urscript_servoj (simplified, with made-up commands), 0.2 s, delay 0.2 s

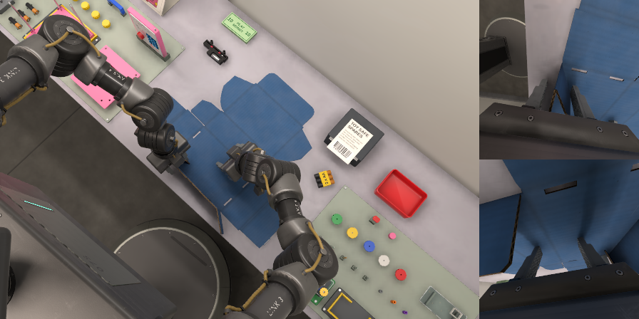R joints 44 13 -82 64 -40 -12 37, 484 6 18, 8 53 -84, -99 14 -1, 70. L joints 58 20 -111 93 -50 -28 59, 370 110 26, -1 -14 -99, 99 -13 1, 46. Torso joints 932. Base. Camera 244 -231 1222, 20 17 -97, 62 -79 -1
right: servoj([0.7744, 0.2299, -1.4333, 1.1251, -0.6920, -0.2164, 0.6380])
right: rq_move(94)
left: servoj([1.0197, 0.3485, -1.9401, 1.6316, -0.8810, -0.4857, 1.0229])
left: rq_move(149)
set_torso([0.932])
set_base([0.000, 0.000, 0.0000])

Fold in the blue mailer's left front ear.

right: servoj([0.7580, 0.2097, -1.4473, 1.0870, -0.6509, -0.2227, 0.6102])
right: rq_move(93)
left: servoj([1.0213, 0.3466, -1.9391, 1.6257, -0.8822, -0.4797, 1.0193])
left: rq_move(92)
set_torso([0.931])
set_base([0.000, 0.000, -0.0002])
